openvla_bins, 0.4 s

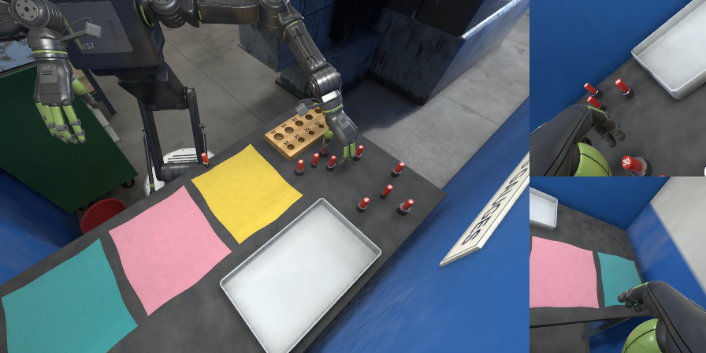R -439 -138 621, 1 56 83, 7 83 -56, 96, tips 15 -12 123, 21 106 124, 4 106 125, -13 107 122, -28 104 102. L 220 -72 794, 1 57 82, -65 -62 44, 44, tips 15 -17 124, 24 -76 125, 6 -76 125, -10 -40 66, -22 -39 60. Base. Camera 705, -1 -56 -83

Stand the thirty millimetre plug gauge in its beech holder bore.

128 128 128 128 128 128 255 128 128 128 128 128 128 128 128 128 128 128 128 128 128 128 129 137 143 128 128 128 117 128 128 128 128 128 128 128 128 128 128 128 128 128 128 128 128 128 128
